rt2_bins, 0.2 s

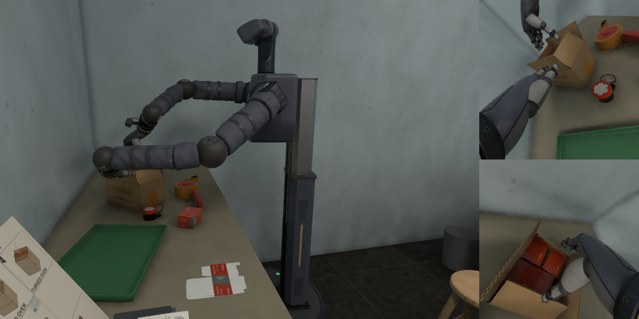R 603 27 992, 0 0 -100, 82 -57 0, 96, tips 15 -12 123, 21 106 124, 4 106 125, -12 106 121, -28 105 102. L 598 263 927, 3 -24 -97, -16 96 -24, 28, tips 56 -104 74, 27 -144 97, 4 -150 106, -17 -145 97, -40 -124 84. Base. Camera 281 1345 1320, -9 -97 -25, -100 9 1

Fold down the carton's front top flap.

0 128 128 128 128 128 128 0 128 128 128 128 128 128 128 128 128 128 128 128 128 128 128 139 122 128 128 128 125 181 128 128 128 128 128 128 128 128 128 128 128 128 128 128 128 128 128 128
